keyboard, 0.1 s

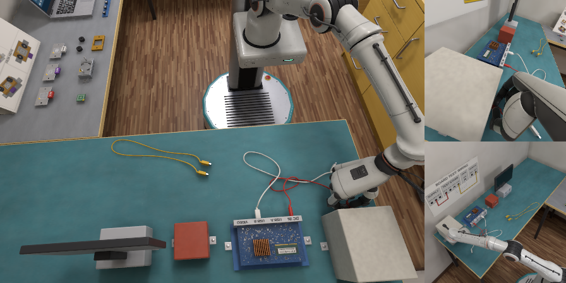R 397 797 146, 24 93 -29, -97 25 -1, 0, tips 20 55 154, 26 79 157, 9 64 89, -14 61 80, -31 60 72. Base. Camera 841, -4 90 44, 100 4 0

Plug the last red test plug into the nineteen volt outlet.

> w2
